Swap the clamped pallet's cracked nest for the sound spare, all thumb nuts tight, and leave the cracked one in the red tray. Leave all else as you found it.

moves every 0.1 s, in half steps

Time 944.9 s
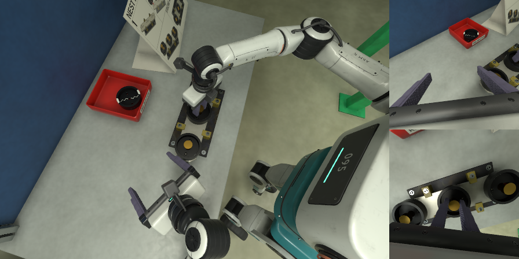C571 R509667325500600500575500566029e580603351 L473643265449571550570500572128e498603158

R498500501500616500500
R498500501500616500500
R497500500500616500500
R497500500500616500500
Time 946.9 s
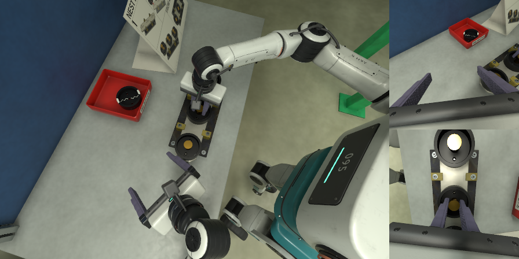C571 R509667325500600500409500542029e580606350 L473643265449571550570500572128e498603158

R500500503500526500500
hold
R498500501502502499500
hold
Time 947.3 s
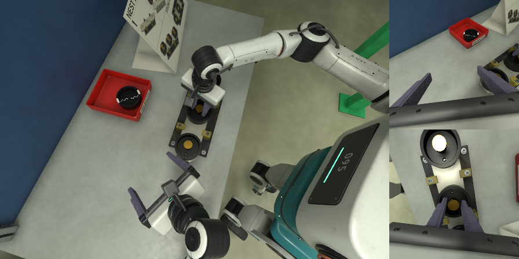C571 R509667325500600500420500560039e580606350 L473643265449571549570500572128e498603158

hold
hold
hold
R500500500500450500500
R500500500500402500500
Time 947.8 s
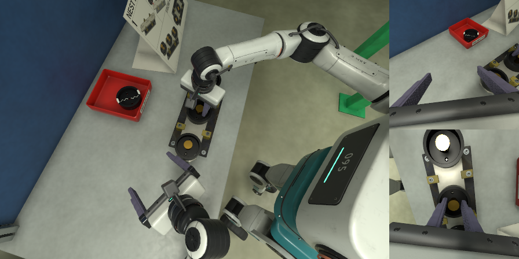C571 R509667325500600500412500547039e579605350 L473643265449571550570500572128e498603158

R500500500500386500500
R500500500500386500500
R500500500500386500500
R500500500500386500500
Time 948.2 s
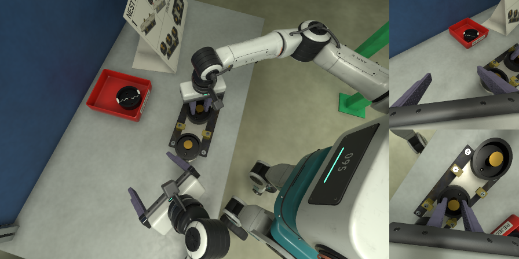C571 R509667325500600500407500463039e580605350 L473643265449571550570500572128e498603158

R500500500499386498500
R500500500499386498500
R500500500500384500500
R500500500500384500500
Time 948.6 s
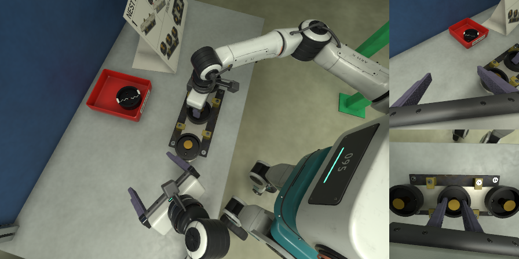C571 R509667325500600500470500405039e579604350 L473643265449571549570500572128e498603158

R500500500500386500500
R500500500500386500500
R500500500499386498500
R500500500499386498500
